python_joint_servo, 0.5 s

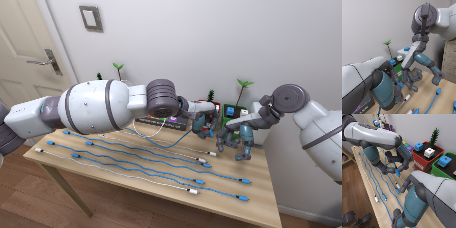R joints 112 46 -65 92 106 -89 22, 708 -148 117, -65 15 -74, 66 59 -46, 35, tips 21 20 140, 23 97 142, 9 55 93. L joints 122 39 -81 110 67 -52 57, 759 -70 151, -2 -38 -93, -89 43 -16, 0, tips 24 -46 133, 27 -74 135, 9 -56 78. Torso joints 285. Base. Camera 334 -27 578, 74 18 -65, 25 -97 2
right.servo_j([1.948, 0.804, -1.136, 1.614, 1.854, -1.560, 0.392])
right.gripper.move(0.035)
right.move_thumb(0.021, 0.020, 0.140)
right.move_index(0.023, 0.097, 0.142)
right.move_middle(0.009, 0.055, 0.093)
left.servo_j([2.136, 0.675, -1.409, 1.917, 1.168, -0.914, 0.990])
left.gripper.move(0.000)
left.move_thumb(0.024, -0.046, 0.133)
left.move_index(0.027, -0.074, 0.135)
left.move_middle(0.009, -0.056, 0.078)
torso.move(0.285)
base.move(0.000, 0.000, 0.000)

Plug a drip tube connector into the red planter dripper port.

right.servo_j([1.955, 0.970, -1.089, 1.943, 1.567, -1.355, 0.399])
right.move_thumb(0.023, 0.020, 0.140)
right.move_index(0.023, 0.097, 0.141)
right.move_middle(0.009, 0.054, 0.092)
left.servo_j([2.253, 0.607, -1.422, 1.685, 1.481, -0.948, 0.237])
left.move_thumb(0.028, -0.069, 0.120)
left.move_index(0.031, -0.053, 0.123)
